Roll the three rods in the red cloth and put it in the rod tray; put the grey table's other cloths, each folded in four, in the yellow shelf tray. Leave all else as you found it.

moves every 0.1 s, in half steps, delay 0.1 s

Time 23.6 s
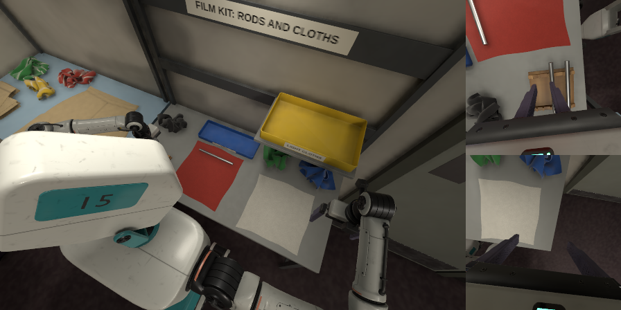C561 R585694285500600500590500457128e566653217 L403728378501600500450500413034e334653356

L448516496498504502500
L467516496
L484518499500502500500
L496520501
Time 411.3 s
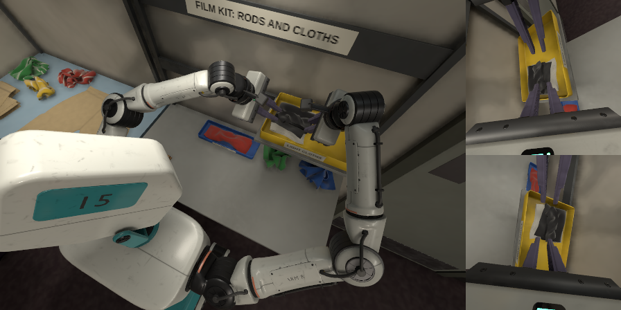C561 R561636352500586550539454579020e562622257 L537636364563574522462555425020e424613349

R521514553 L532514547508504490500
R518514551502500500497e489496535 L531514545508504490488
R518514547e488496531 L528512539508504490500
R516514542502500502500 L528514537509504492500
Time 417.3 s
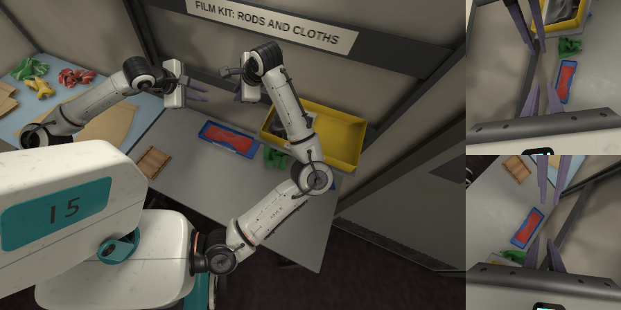C561 R500636388476586545498453588020e549623304 L473636387546574549502554416020e381613325

R502500500500500500500 L502500500 B492500547
B494500536
R504500499 B496500524
L504500499 B498500511
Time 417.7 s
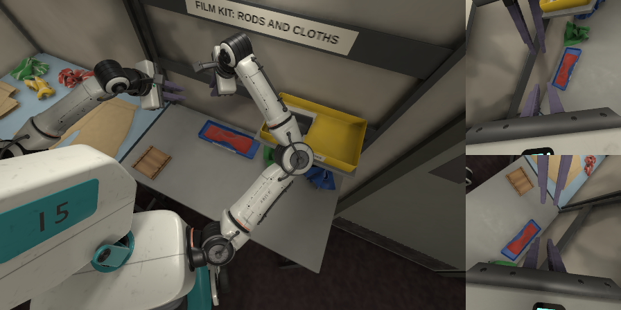C561 R482636393470586541485453587020e540623317 L455636388539574555513554417020e371613313

R504502499 L504500499 B493500502
B480500499
B464500500
B452500500
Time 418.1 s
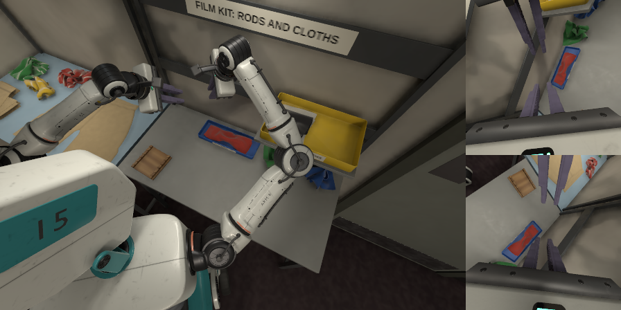C561 R482637388470586541485453587020e540624315 L455637384539574555514554417020e371613308

B448500500
B452500500
B462500501
R499502504 B477500500
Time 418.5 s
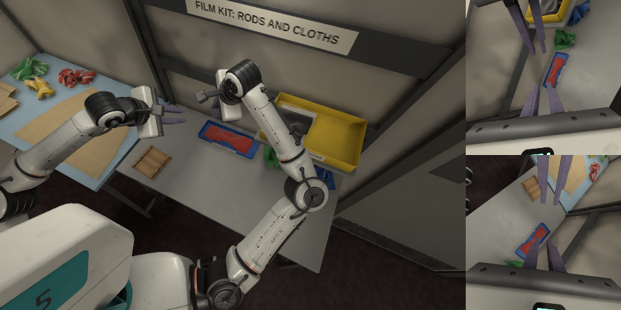C561 R486636366469586542485453587020e544624294 L459636361538574555514555417020e375613287

hold
B502500494
L499504506 B503500486
B501500478
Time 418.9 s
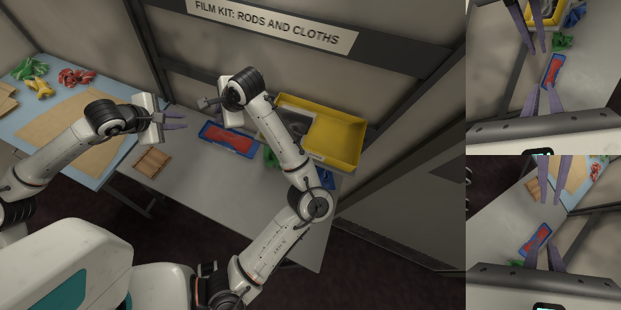C561 R488636363470586542486453587020e545623288 L461636358539574555513554417020e376613282

R503498495 L505498495 B499500470
B499500463
R502500500 B500500456
R502500500500502500500 B500500449
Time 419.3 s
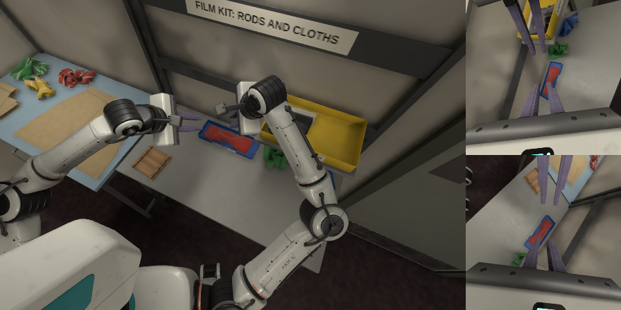C561 R502636357474586544494453588020e551624278 L475636355544574550505554416020e382613287

L502500500 B499500442
B499500437
B500500432
R500500500 B500500428
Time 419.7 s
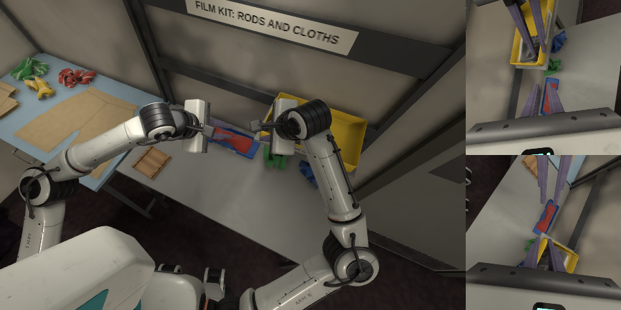C561 R527636342483586549511453587020e560624257 L500636346553574542489554417020e395613295

B500500425
R502500498 B500500422
L502500498 B500500420
B500500418
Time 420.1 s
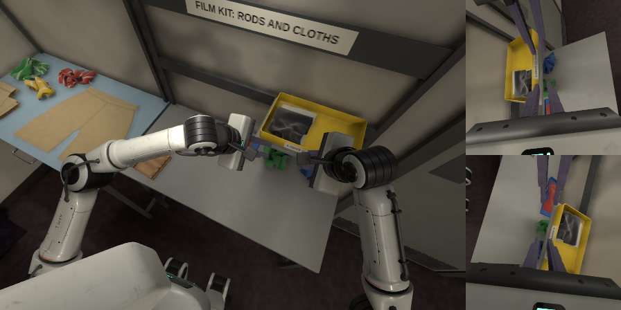C561 R554636318495586551531453582020e566624228 L529636327561574528470554421020e415613303

B500500418
B500500419
B500500420
B500500422
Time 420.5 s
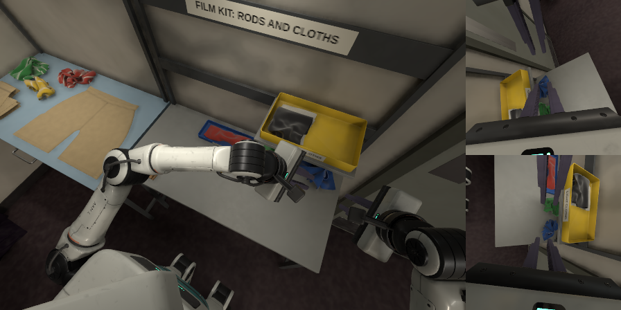C561 R576636285508586551551453572020e566624195 L554636301566574512452554431020e437613305

B500500425
B500500429
B500500433
B500500438
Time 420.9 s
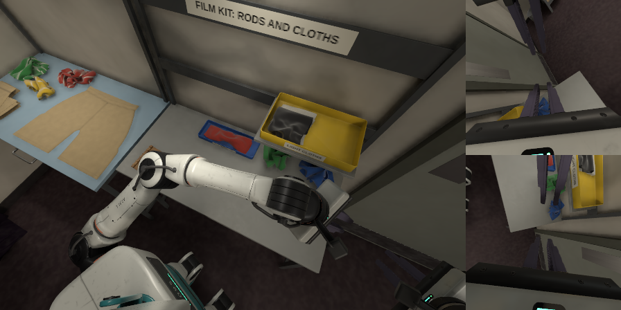C561 R588636252519586548566453559020e557624167 L570636273567574497438554444020e458613303

L498498502 B500500443
B500500449
R498500502 B500500456
B500500464
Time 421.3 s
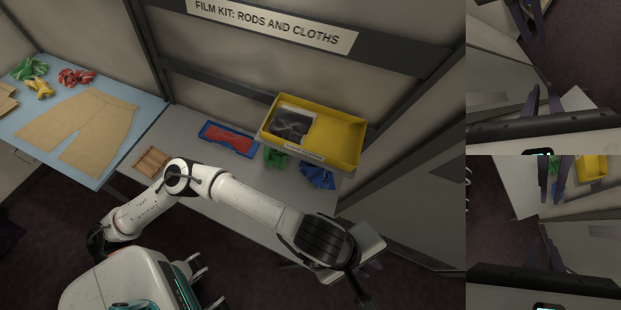C561 R592636227527586544575453547020e547624146 L578636250566574486429554455020e473613298

B500500472
R500500502 L500500502 B500500479
B500500487
R501500504 L501500504 B501500495
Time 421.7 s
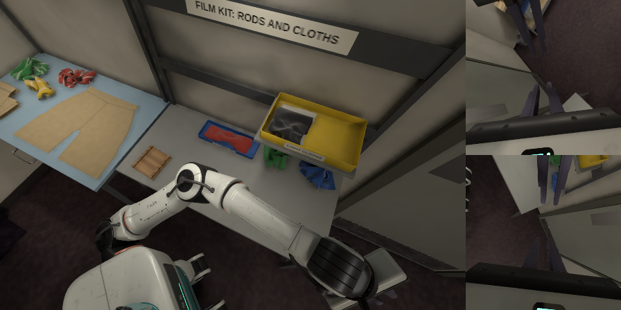C561 R592636214530586542578453541020e540624137 L580636239564574481426554461020e480613295

B510500499
R500500502 L500502502 B524500500
B539500500
B549500500
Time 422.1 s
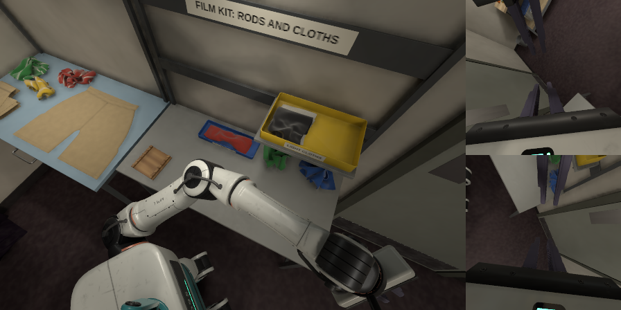C561 R598636217531586542578452540020e543623138 L585636241565574480426555461020e485613297

L502502502 B552500500
R500500500500498500500 B546500500
B534500499
B517500499
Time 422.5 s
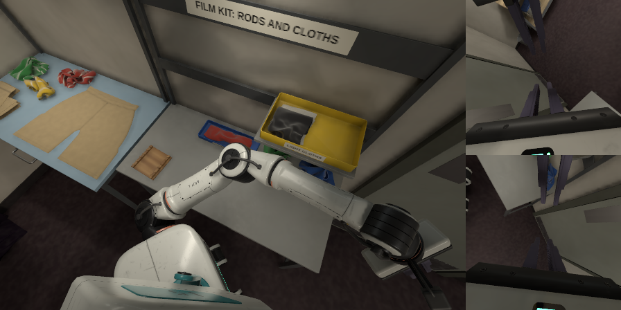C561 R618637228530586541578453541020e562624148 L605637252564574480425554461020e504613307

B504500504
B500500514
R498498500 B503500527
R503502505 L503502505 B507500540
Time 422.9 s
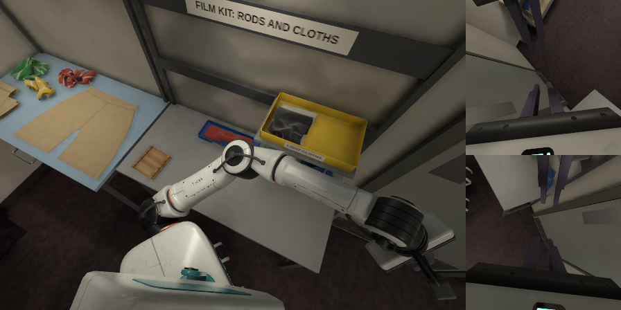C561 R619636232529586543577452543020e568624152 L606636256565574482427555460020e507613310

R504504507 B509501551
L499500504 B510501560
B511501567
B512500572
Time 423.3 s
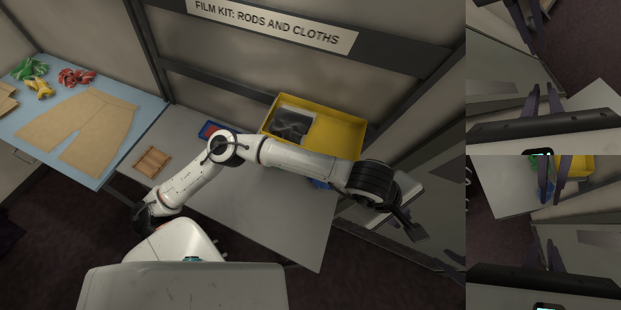C561 R620636261522586547569453555020e581624171 L603636282567574493434554448020e497613318

R500500502 B513500574
B513501573
B512501571
B510501566
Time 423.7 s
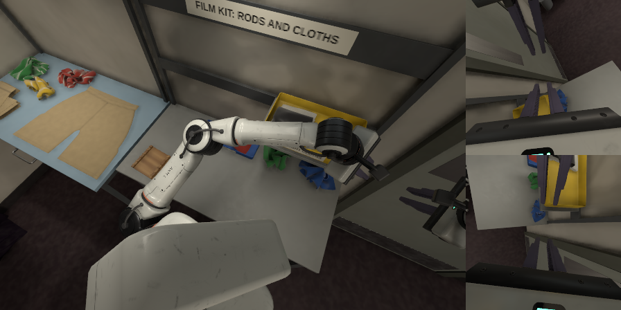C561 R614636299511586550555453569020e596623201 L593636315567574508447554435020e481613326

B509501558
B508500548
R502500498 B506500537
B504500524
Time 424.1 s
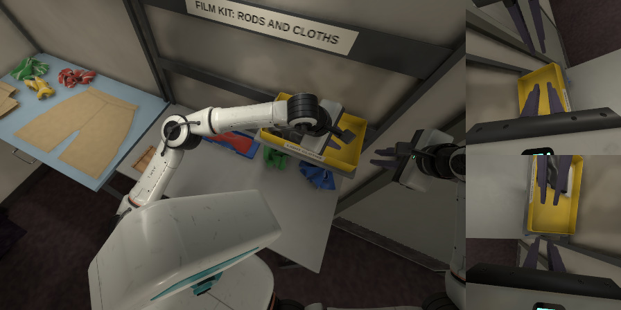C561 R603636325502586551542453577020e602623228 L580636338565574519459554427020e467613330

R501498496 L502500498 B502500511
R501498496 L503500495
hold
hold
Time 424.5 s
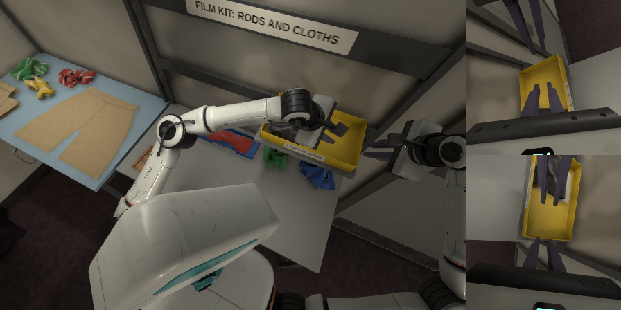C561 R601636329501586551540453579020e603623235 L577636341564574521461554425020e464613330

L498500502
hold
hold
hold
R493500505 L495500503
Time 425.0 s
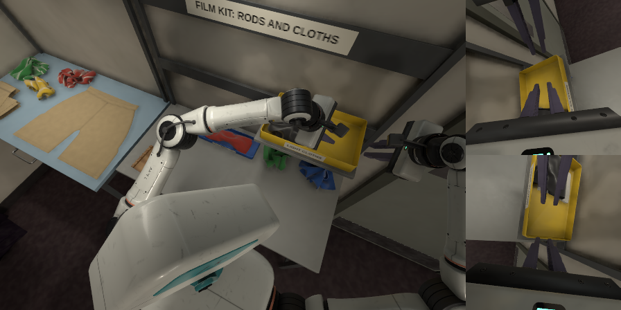C561 R601636329501586551540453578020e603624234 L577636341564574521461554425020e464613330

R486498511500500500497 L487498509500498502497
R477498517498500502500 L479498516498498502500
R472498522498498502500 L474496522499498504500
R462498532498498502500 L465498529497498507496
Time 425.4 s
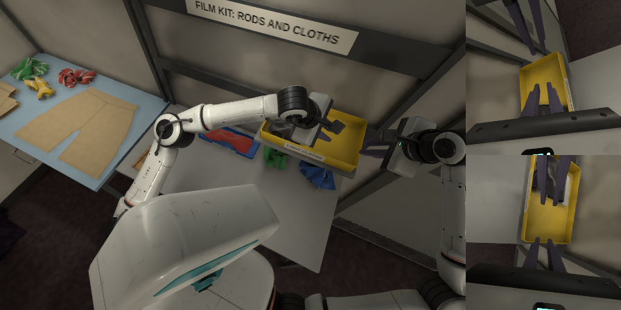C561 R598636331500586551540454579020e603623236 L574636344563575521462554425017e462613331

R453498540499498504500 L456498537497496507494
R445498552499498504500 L451498549497494507500
R441500561499498504500e472480555 L446498556498494511500
R438500569497498507492e463478560 L447500560496496511500
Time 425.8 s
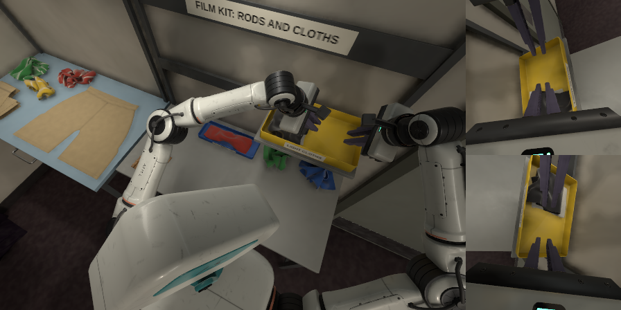C561 R587635341496587550540456580017e599620245 L564635353558578522461550423011e457613334

R441502571497498507491e458482567 L449502563496496511496
R447510574497498505500e458492565 L456508566496494511500
R455518572498500502495e458496565 L464516564498496511495
R466522566498500502500e460502557 L471522559498496509500
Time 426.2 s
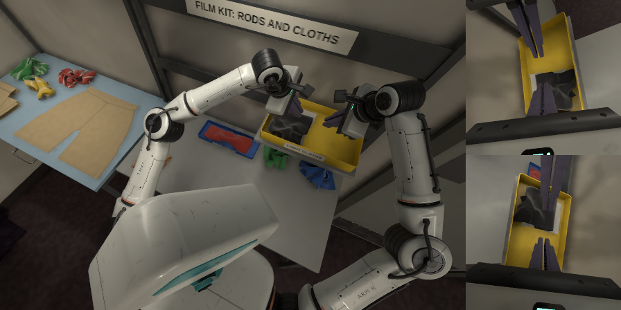C561 R575637357492588547541460582000e590616260 L554636367551583521460545420000e454614336

R475524558498500502500 L478524553497496507500
R481522547498500502500 L486520544499498506500
R487516535 L490516533
R493512526 L494512524500498502500
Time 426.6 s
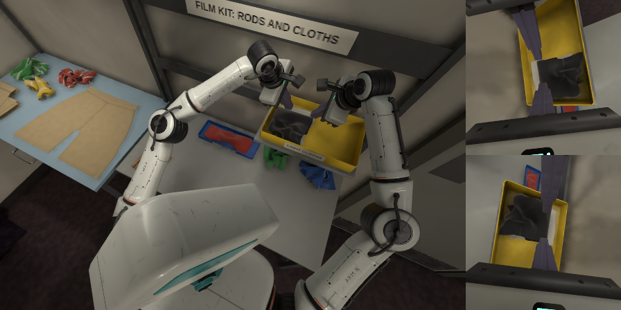C561 R569642369490589545541463583000e582617272 L549641377546586521459541419000e456616337

R493508518500500500500 L495508517500498502500
R498504509
hold
R500500500
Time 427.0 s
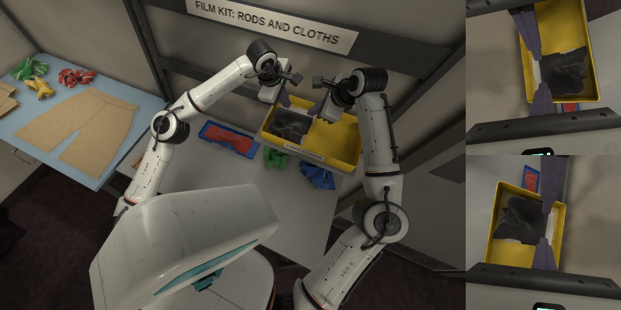C561 R568643372490589545541463583000e578618275 L549643380545587521459541418000e457618338

hold
hold
R500504500 L500504502
R498508502 L500508502
R497516505 L500518502
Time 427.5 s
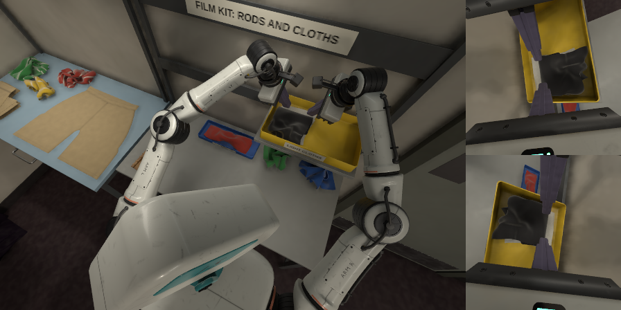C561 R568644372490589545541463583000e579618275 L549643380545587521459541418000e457618338

R493526505 L499526504
R493532507500500502500 L499534504498500500500
R491536508 L501536504
R491534508 L501534504
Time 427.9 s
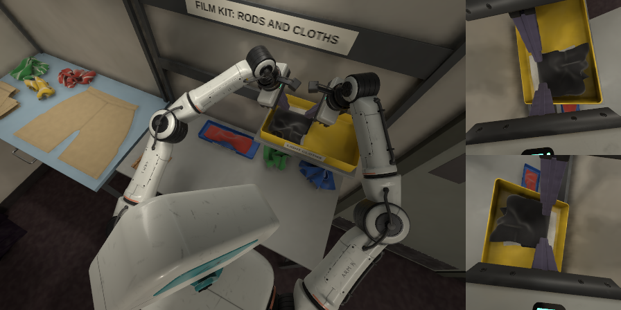C561 R567649373490589545542463583000e581621275 L549648381545587521459541418000e455620340

R493528505 L499528504
R495520505e505502495 L498518502
R498512502500498500500 L500512502
R500504500
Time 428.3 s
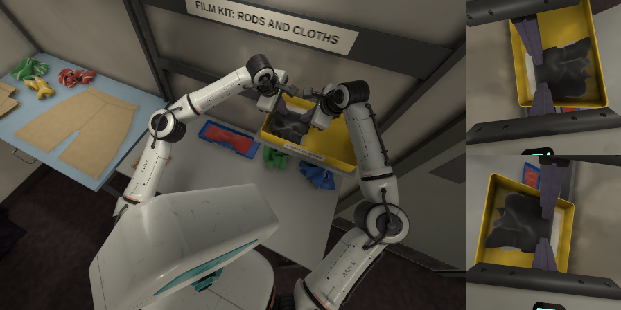C561 R566655375490589545542463583000e582623275 L549654382545587521459541418000e453623343

L500502500
hold
hold
R500500502 L500502500
R500502502 L500502502
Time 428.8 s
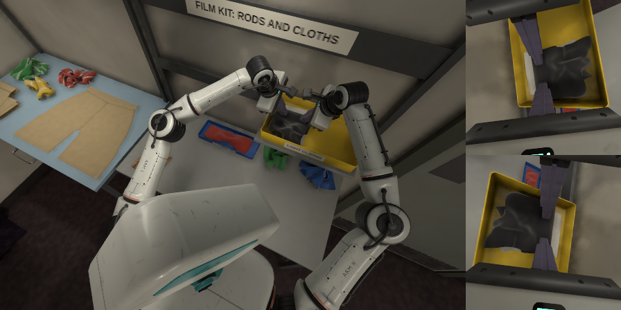C561 R566656375489589545541463583000e583623275 L549655382545587521459540418000e453623343

R501504504502502500500 L501504504502500500500
R501502506 L503502505
R503502505502500498500 L504500507504500497500
R504500509504500497500 L506500509504500497500
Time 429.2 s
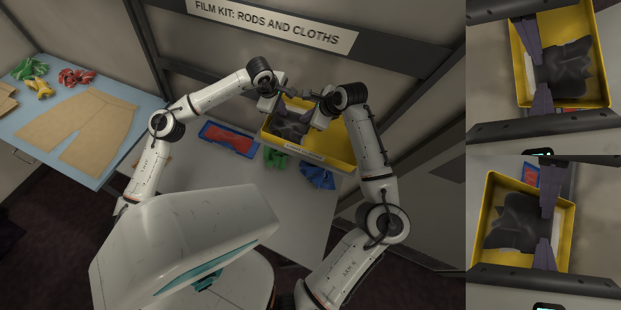C561 R566656376490588546542462583000e583623275 L549656383545587521459541418000e453623343

R504500511505500497500 L507500513505500497500
R507500513505500497500 L509500516507500496500
R509500513505500497500 L510500518507500496500
R509500515507500496500 L510500518507500496500
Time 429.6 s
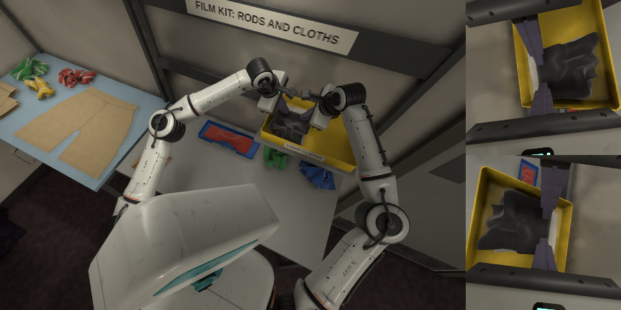C561 R567656378492587549541458581000e583624275 L550656385547585525460546420000e452624344

R509500516507500496500 L510500518507500496500
R509498515507500496500 L510498518507500496500
R507498515 L510498518505500497500
R508500511504500499500 L509498516505500497500
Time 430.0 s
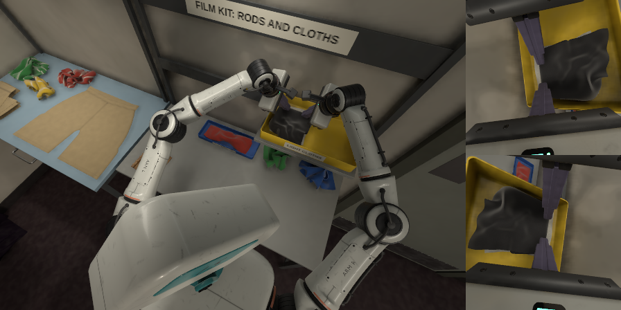C561 R569656381494584553539453579000e583624275 L553655389549582529461551423000e453625344

R506500509504500499500 L507500515
R505498507504500497500 L506500511504500499500
R503498505 L505498507
R501498504502500500500 L503498504502498498500
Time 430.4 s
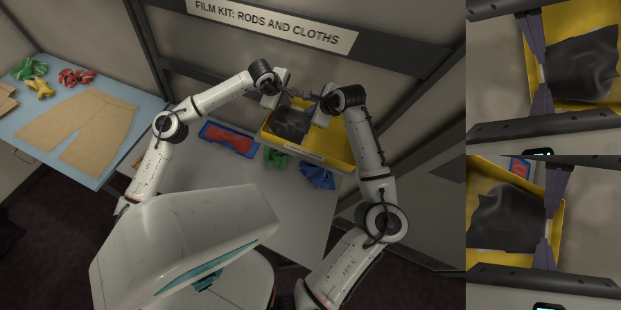C561 R570656383495583555539451578000e583625276 L554655393550580532462554425000e455625343

R500500502
L500500502500500500500
hold
hold
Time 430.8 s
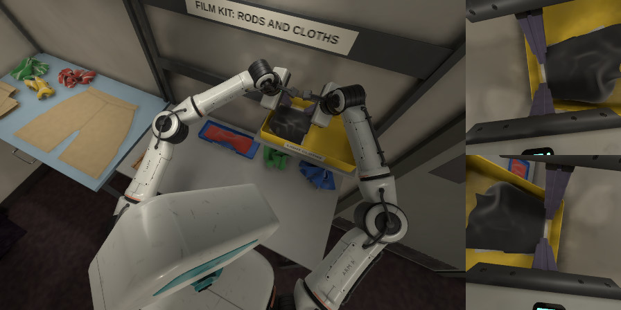C561 R570656384495583556539450577000e583625276 L555655393551580533463555425000e455625343

R500490500 L500492498
R500482500 L500482498
R500480500 L500480498
R500484500 L500484498
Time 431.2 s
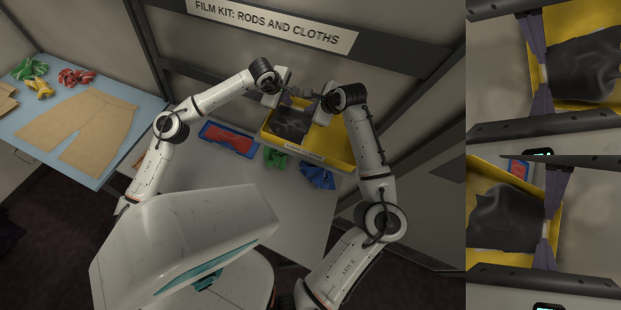C561 R570654384495583556539450577000e583624276 L555653393551580532463554425000e456625343

R497486495 L495486495
R494486489 L491486487
R493488483 L488488480
R490492480 L485494474
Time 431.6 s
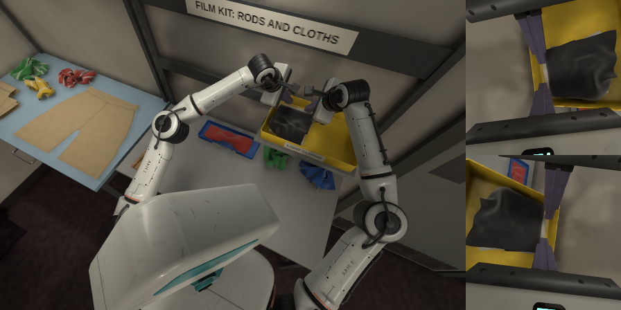C561 R570651383495583556539450577000e582623276 L554650392551580533463554425000e455623342

R489500478496500501500 L482502473496500503500
R489506478493500504500 L482506473491500504500
R490512482491500506500e499494496 L487512476489500506500
R491516485491500504500 L490516482491502506500
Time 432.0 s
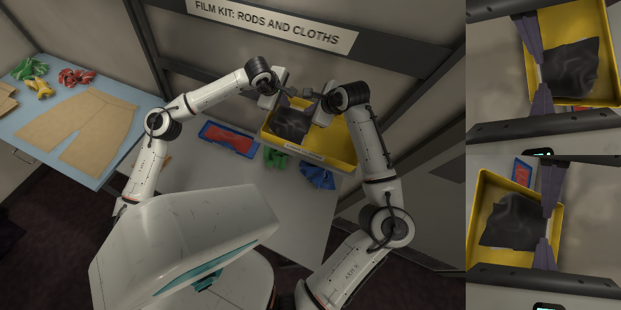C561 R567650378494584554539452578000e584622273 L550650386550581530462552423000e450621343

R495518493 L496520489495502503500
R498520498 L498522498
R502520502 L500520502
R502518502 L500516502
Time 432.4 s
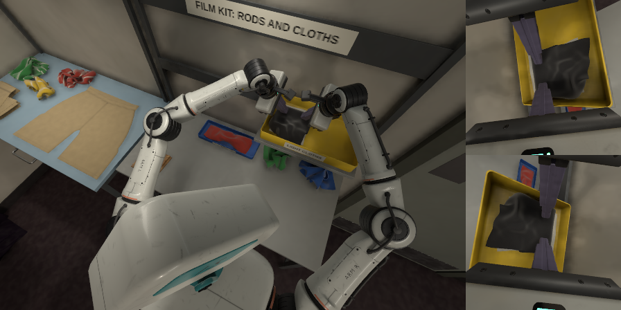C561 R566654376493586551540456580000e584622273 L549654383548584527460547421000e449623344

R503510504 L501510504
R503502505 L501504506
R504500507 L504500507
R504500509 L506500509
